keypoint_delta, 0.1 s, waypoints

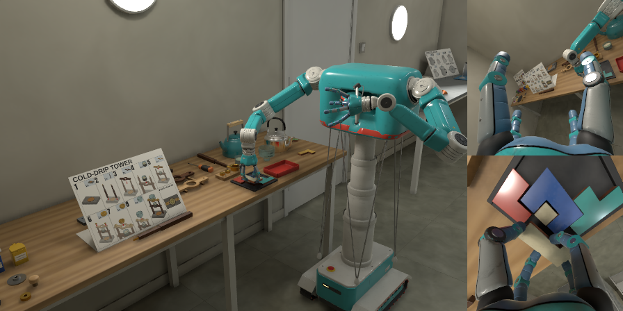R 42 808 1804, 0 100 2, 69 2 -72, 83, tips 0 -46 123, 18 0 123, 0 50 123, -18 0 123. L 363 418 1587, -93 14 34, 34 1 94, 126, tips 0 73 123, 73 0 123, 0 -73 123, -73 0 123. Base. Camera 864, -2 36 93, 100 4 0

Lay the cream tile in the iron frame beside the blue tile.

R500519500511500489491499511t500517497i479502490m500473496r520502490 L501500500 B500500499
